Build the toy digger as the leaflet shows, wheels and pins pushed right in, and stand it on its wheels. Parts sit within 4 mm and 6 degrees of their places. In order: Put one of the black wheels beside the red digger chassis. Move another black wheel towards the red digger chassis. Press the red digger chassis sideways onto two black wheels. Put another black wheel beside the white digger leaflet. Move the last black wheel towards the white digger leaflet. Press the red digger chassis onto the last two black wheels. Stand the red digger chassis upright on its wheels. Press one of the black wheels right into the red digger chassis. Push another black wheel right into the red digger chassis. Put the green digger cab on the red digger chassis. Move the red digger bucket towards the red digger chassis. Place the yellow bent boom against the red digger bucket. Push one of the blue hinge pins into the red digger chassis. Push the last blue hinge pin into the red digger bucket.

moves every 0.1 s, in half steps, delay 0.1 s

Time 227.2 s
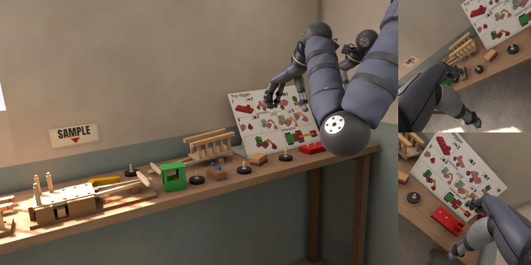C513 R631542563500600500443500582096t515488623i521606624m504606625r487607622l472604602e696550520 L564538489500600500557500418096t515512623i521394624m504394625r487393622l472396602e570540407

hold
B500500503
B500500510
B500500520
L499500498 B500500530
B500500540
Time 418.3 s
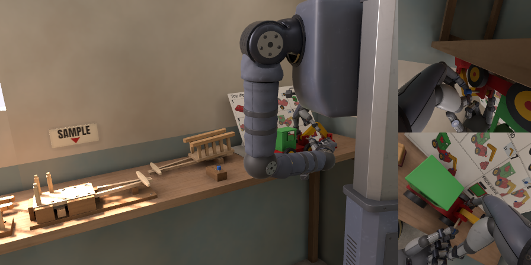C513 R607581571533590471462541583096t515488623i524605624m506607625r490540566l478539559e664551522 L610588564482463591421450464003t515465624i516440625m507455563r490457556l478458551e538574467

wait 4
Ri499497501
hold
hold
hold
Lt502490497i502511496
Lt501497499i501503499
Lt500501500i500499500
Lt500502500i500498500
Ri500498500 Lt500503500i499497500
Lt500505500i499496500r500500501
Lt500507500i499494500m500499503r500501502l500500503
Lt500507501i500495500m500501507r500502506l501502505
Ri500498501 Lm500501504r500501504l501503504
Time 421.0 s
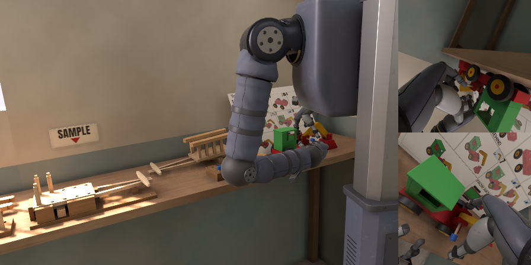C513 R606585572521598496459512590096t516488623i523595627m506607625r490540566l478539559e674556511 L592589546488488599415451484017t515476625i515430625m507456574r490460566l478461559e511568449

R500510500515500508500i501510498 L408492464469508489500
R500506500510500506500i501507498 L408492464469510489500
R500502500506500503500 L411492466471508488500
L421494472475506491500
L441496480480506493500
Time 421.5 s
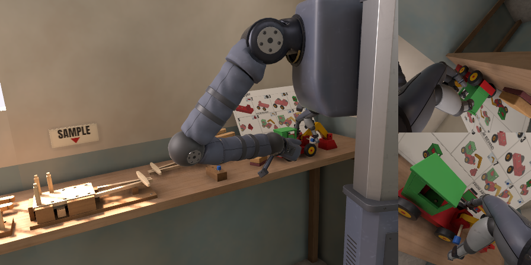C513 R606587572516598508459500591096t516488623i523602625m506607625r490540566l478539559e677558507 L567588536497517599409458505017t515476625i515430625m507456574r490460566l478461559e480548450

L458496486486504496500
L478498494
hold
hold
L500500500500500500500
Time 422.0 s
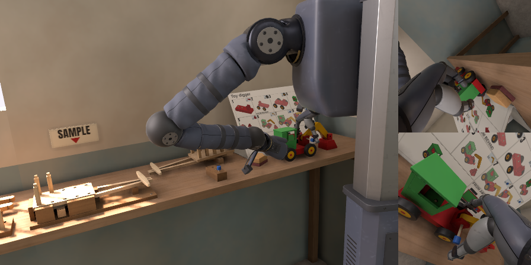C513 R606587572516598507459500591096t516488623i523601626m506607625r490540566l478539559e677558507 L560587534501525597409461510017t515476625i515430625m507456574r490460566l478461559e474541451

hold
hold
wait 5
R501500497500502500500t499506501i500500499m500497500
R501502497500504500500t499517502i500492500m500489501
Rt500517501i500492499m500487500
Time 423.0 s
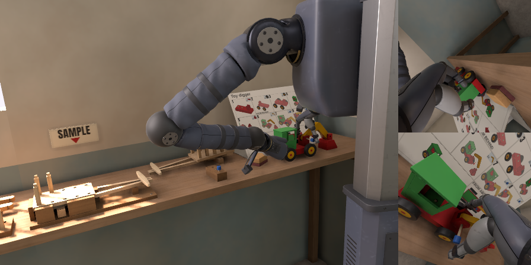C513 R606587572516598507460500592089t515495624i523598627m506602625r490540566l478539559e677558507 L560587534501525597408461511017t515476625i515430625m507456574r490460566l478461559e474541451

R499500503t500513500i500494499m500488500
R498500505t500499500i500492499m500489500
R498498505t500506500i500499500m500499500
R498498505t501522499i500494501m500495500r500501498l500500499
Rt502541494i499488501m500489499r500500497l501500497
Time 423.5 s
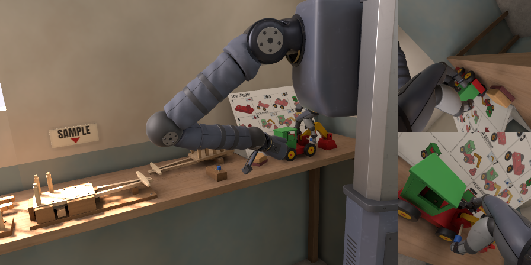C513 R606587573516598507460500592071t515505624i523591626m506592626r490540566l478539559e676558508 L560587534501525597408461511017t515476625i515430625m507456574r490460566l478461559e474541451

Rt504547489i499478500m499479497r500500497
Rt503540490i499476499m499477496r500500497l501501497
Rt499488501i500496499m500495500r500500502l500500502
Rt499482501r500500502l500500504
Rt499483500i501499499
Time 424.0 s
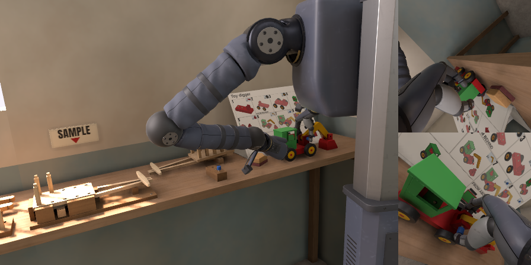C513 R606587573516598507460500592056t515513625i523584626m506584625r490540564l479539558e676558508 L560587534501525597408461511017t515476625i515430625m507456574r490460566l478461559e474541451

Rt499493500r500500502
Rt500504500i500497500m500496500
R498500505t500512500i500488500m500488500
R497500511499502498500i500499500m500495500
R498500508t500511500i500503500m500503500
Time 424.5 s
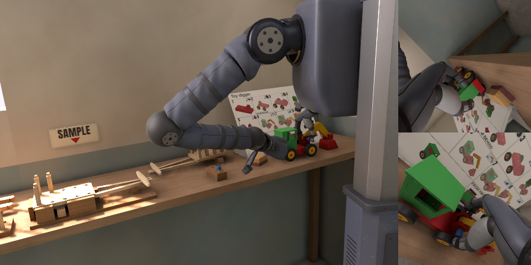C513 R606587574517598507461500592050t515512625i524578626m506577626r490540566l479539560e675558509 L560587534501525597408461511017t515476625i515430625m507456574r490460566l478461559e474541451

Rt500508499i499496499m500496498r500500499l500500499
Rt502521496i499485498m500485496r500500497l500500497
Rt504535490i498477496m499475493
Rt504542486i498477495m499475492r500500497l501500497
Rt504543484i498478495m499477492r500500497l501501498
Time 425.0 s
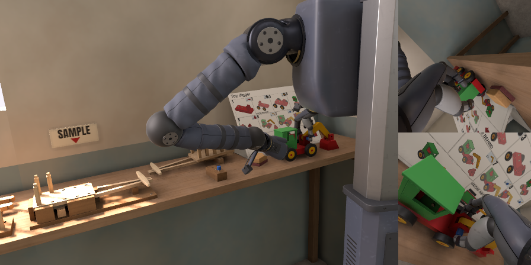C513 R606587575517598507461501592042t515517624i524574625m506574625r490540563l479539557e675558509 L560587534501525597408461511017t515476625i515430625m507456574r490460566l478461559e474541451

R500498500t504544483i498478494m499477491r500500497l501501498
Rr500500497l500500498
Ri498477494m499476491r500500497l500500498
Rl500500498
Rr500501498l500501498
Rt503536489i498482496m500481494
Rt501514498i499493499m500493498r499500500l500500501
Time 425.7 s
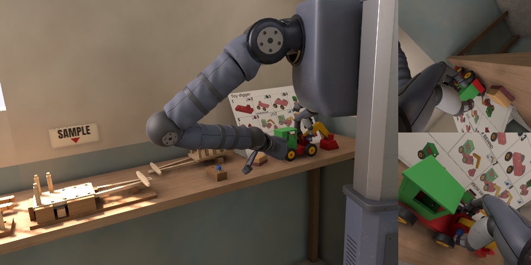C513 R606587575517598507461500592042t515517625i524574625m506574625r491541557l479541552e675558509 L560587534501525597408461511017t515476625i515430625m507456574r490460566l478461559e474541451

Rt500499500i500501500m500501500r500499501
Rt500498500i500502500m499502500
Rt500498500i500503500m500503500
Rt500497500i500504500m500504500
Rt500490499i500510500m500510500r500500503l501499502
Rt500492499i500507500m500507500l501498503
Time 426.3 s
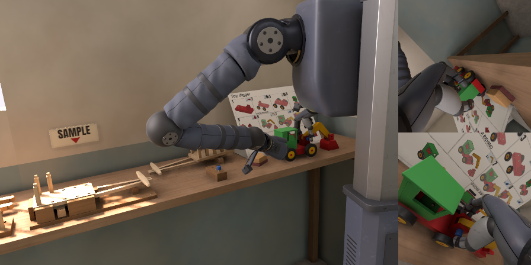C513 R606587575517598507461500592051t515513625i524579625m506579625r491540559l478540554e674558509 L560587533501525597408461511017t515476625i515430625m507456574r490460566l478461559e474541451

Rt500496500r500500503
Rt500501500r500500502l500499502
Rr500500502l500500502
Rr500500502
Rl500500502
Rr499500502
hold
Rr500501501
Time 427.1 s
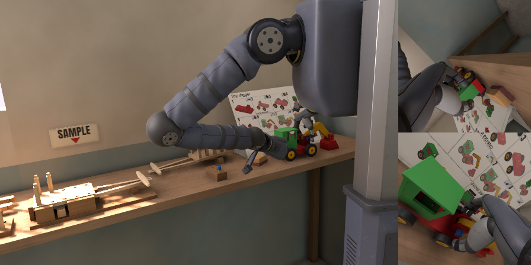C513 R606587575517598507461500592062t515508624i524585625m506585625r490540566l479538559e674558509 L560587534501525597408461511017t515476625i515430625m507456574r490460566l478461559e474541451

Rr500501501
hold
Le510510481
Le520520462
L502502499e526524456
Le529522457
L500500500e529522457
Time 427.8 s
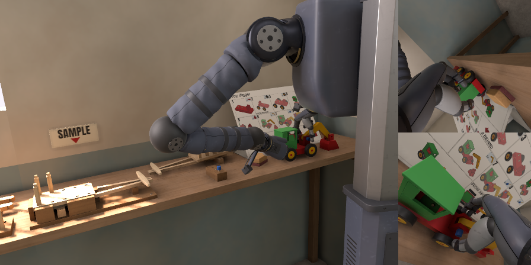C513 R606587575517598507461500592062t515508624i524585625m506585625r490540566l479538559e674558509 L560588534501525597409461511017t515476625i515430625m507456574r490460566l478461559e479545442

Le530520459
Le534520461
Le535520463
Le536520462
Le541518462
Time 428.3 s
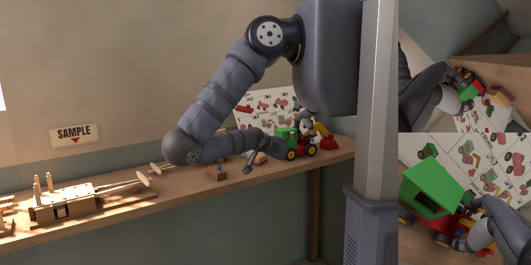C513 R606587575517598507461500592062t515508624i524585625m506585625r490540566l479538559e674558509 L560587534501525597408461511017t515476625i515430625m507456574r490460566l478461559e488551431

Le544518463
Le548520463
Le557522462
Le563520461
Le573520463
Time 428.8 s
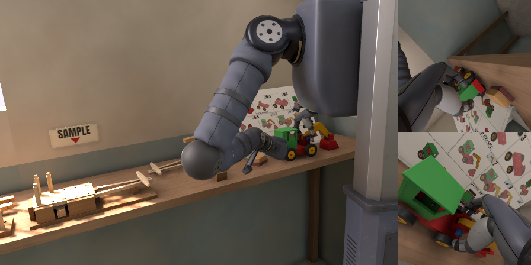C513 R606587575517598507461501592062t515508624i524585625m506585625r490540566l479538559e674558509 L560587534501525597408461511017t515476625i515430625m507456574r490460566l478461559e502556421

Le583520464
Le596520466
Le589516475
hold
hold
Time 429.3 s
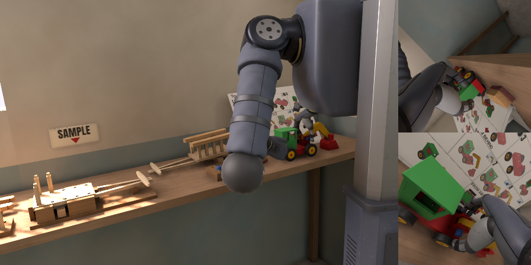C513 R606587575517598507461500592062t515508624i524585625m506585625r490540566l479538559e674558509 L560587534501525597408461511017t515476625i515430625m507456574r490460566l478461559e522560414

hold
R495472498 L473496487491498496500t501501500i500499500e486490491
R498442496 L445494475483496489500e464478483
R520424498 L426494468476494486500t500501500
R548424501 L412494463471492484500
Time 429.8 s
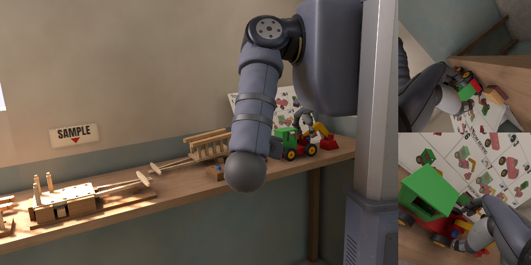C513 R606579574517598507461500592062t515508624i524585625m506585625r490540566l479538559e675556512 L552587530500533594406467512018t515476625i515429625m507456574r490460566l478461559e514556411

R572436507 L408492461470492482500e431454483
R588452507498500501500 L409492463470492482500e439452483
R598464508 L409492463471492484500e445452487
R600472508 L408492464471492484500e451454490
R594486506 L413494465471492484500e460460494
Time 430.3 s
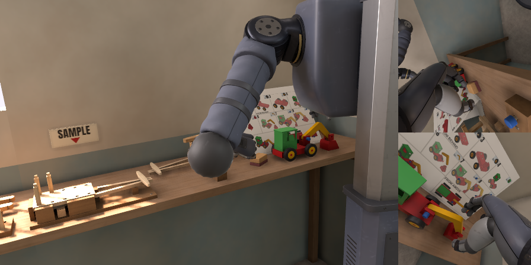C513 R628564576516598506461500592062t515508624i524585625m506585625r490540566l479538559e693548509 L527586519502559581402486512019t515476625i515429625m507456574r490460566l478461559e497542407

R583498507 L422494469474494485500
R566506505 L438496477480494488500
R546510505 L457498484487496493500
R524508503 L479500491494498497500
L492500498
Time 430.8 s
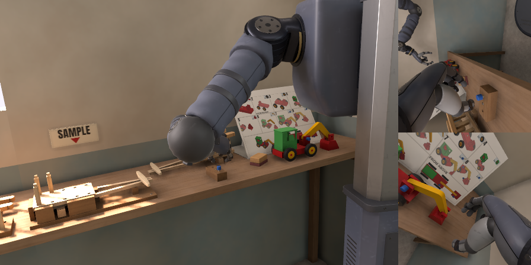C513 R646564577516598506461501592062t515508624i524585625m506585625r490540566l479538559e704544502 L510585511506573569400500509019t515477625i515429625m507456574r490460566l478461559e492537407

hold
hold
L503510510
L502522521
L503532530
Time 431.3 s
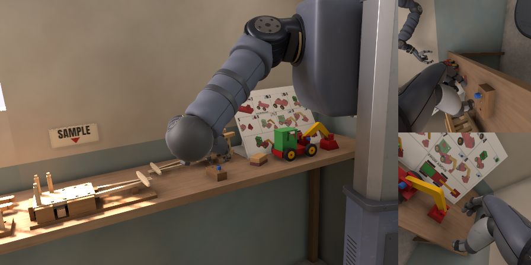C513 R646565577516598506461501592062t515508624i524585625m506585625r490540566l479538559e704544502 L510587513506573568400500509019t515476625i515429625m507456574r490460566l478461559e491538409

L502536533
L501530527
L501520518
L502510508
hold
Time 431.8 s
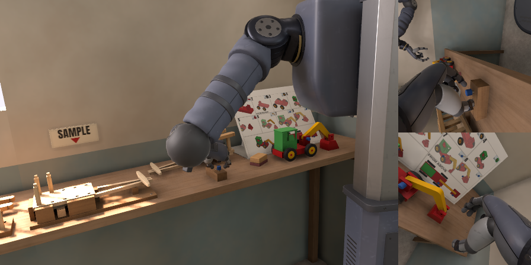C513 R646565577516598506461501592062t515508624i524585625m506585625r490540566l479538559e704544502 L510594520506573568400500508019t515476625i515429625m507456574r490460566l478461559e490543415

hold
hold
Rt500493500i500508500m501508500 Lt500491500i500508500
Rt500484500i500517500m501517500 Lt500487500i500511500
Rt500481499i500516500m500519500 Li501512500
Lt500496499i500504499
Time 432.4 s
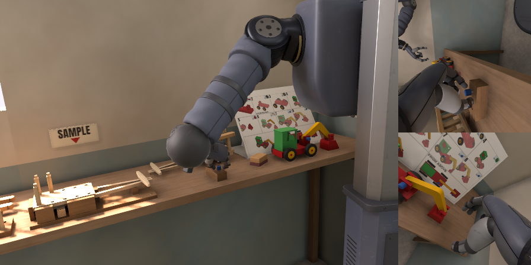C513 R646565577516598506461501592087t515496624i524599626m506598626r490540566l479538559e704544502 L510594520506573568400500509005t515467625i515438626m507456574r490460566l478461559e490543415

Ri500505499 Lt501493497i501507497m500500498r500500498l501500499
Lt501487495i502512495m500500497r500500497l501500497
R499508503499498503500 L500496500t501486495i502512496m500500497r500500497
R496522509496494509500 L500490500t501487496m500500497r500500497l501500497
R494534515491488514500 L500484500m500500497r500500497
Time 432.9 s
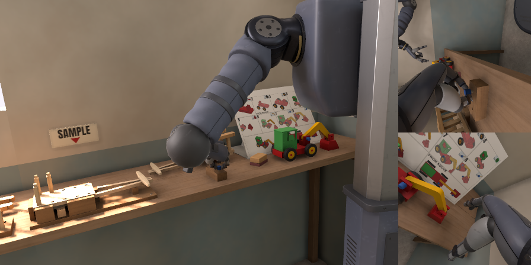C513 R646566578515599506460501592096t515487623i524605625m506606625r490540566l479538559e704544501 L510594520506573568400500508001t515465624i516440625m507456571r490460563l479461557e490543415

R494544519489484517500 L501478502m500500497r500500497l500500498
R494550522488484520500 L501472502m500500497r500500497l500500498
R492550523489484522500 L500468500
R494548522491484521500 L507462501498500501500i502512496m500500497r500499498l500499498
R494544519492486518500 L521456505496502500500
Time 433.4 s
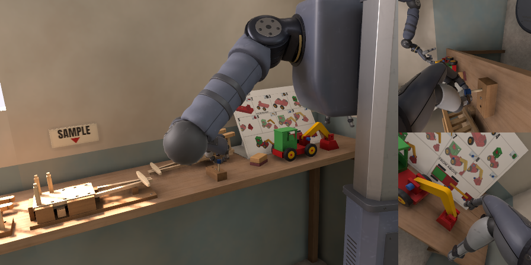C513 R643579583497600496447502585096t515487623i524604625m506606625r490540566l479538559e702546501 L511587520506573568400500509001t515464624i516440625m507456567r490460559l479461553e488540415

R493536517492488515500 L547458511491504500500m500500497r500499498
R493528513493492513500 L577466520486506503500t502488496r500499499l500499499
R498518508498496508500 L596480526486508503500
R499506503499498503500 L600496525488510504500m499499499r499499499l500499499
R500500500 L601512523492514507500
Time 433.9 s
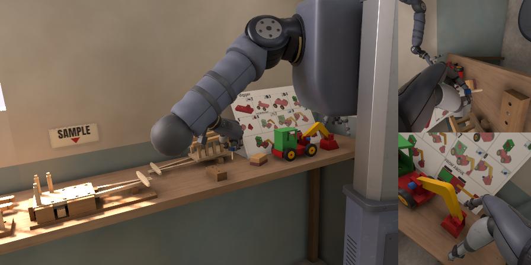C513 R642587586486598490440500580096t515487623i524604625m506606625r490540566l479538559e699548503 L529578524507580560401498514002t515465624i516440625m507456563r490458557l478459552e479540429

L601522523495518507500
L601524523495518507500e536566587
L602522524498520508500e553572585
L603516526501522511500e563564587
L603512526503524514500e567556586
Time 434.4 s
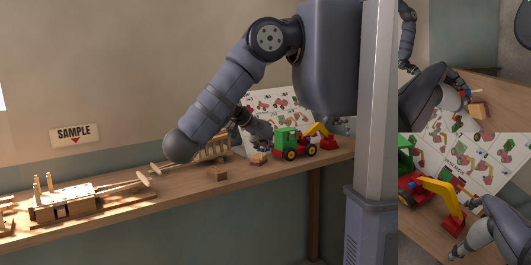C513 R641586586486598490440500580096t515487623i524604625m506606625r490540566l479538559e699548503 L557584531510583555405491530002t515465624i516440625m506455563r490458556l478458551e489557453

L600510525506524515500e572546586
L600510525509526516500e575536584
L598506526511526517500e576526582
L592502527514526517500e573518576
L585500527517526518500
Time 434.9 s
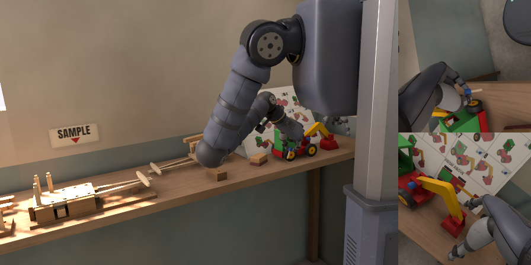C513 R642586586486599490440500580096t515487623i524604625m506606625r490540566l479538559e699548503 L584587538510580559418473550002t515465624i516440625m506455563r490458556l478458551e510566476

L580498525518524520500
L575498525520524521500
L572498527522524520500
L564496527521522518500
L558494523523520517500e550490539
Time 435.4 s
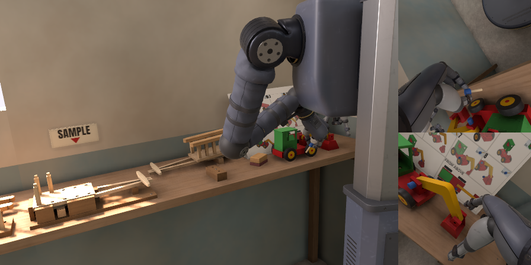C513 R642586586486598490440500580096t515487623i524604625m506606625r490540566l479538559e699548503 L606586546510569571438448559002t515465624i516440625m506455563r490458556l478458551e526564493

L554494523526518518500e548488533
L549494523526518518500e543486534
L547494524526518518500
L547494524526518518500
L545496524527518517500
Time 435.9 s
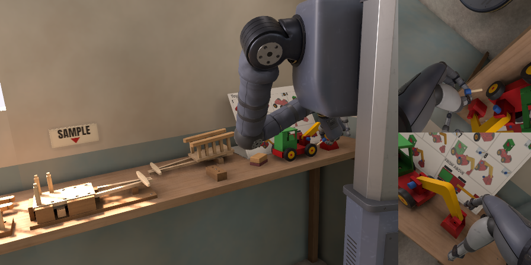C513 R642586586486598490440500580096t515487623i524604625m506606625r490540566l479538559e699548503 L620584554513553584460425553002t515465624i516440625m506455563r490458556l478458551e538560503

L542502523527518517500
L541510521529516516500e527480524
L539516518530514513500e518472533
L536520519530514513500e516464542
L534522520531516515500e521472530
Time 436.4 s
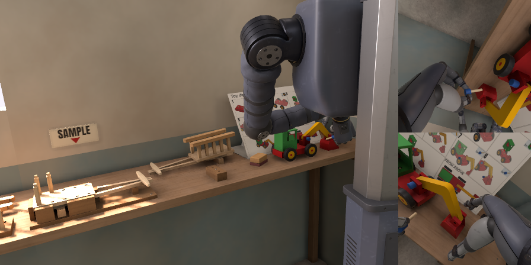C513 R642586586486598490440500580096t515487623i524604625m506606625r490540566l479538559e699548503 L632585560520530593480408534002t515465624i516440625m506455563r490458556l478458551e545553511

L534522520531516515500e528492505
L533522519530514513500e532504492
L532520517528514514500
L530520518527514513500e529502491
L520516524521510509500e521508484
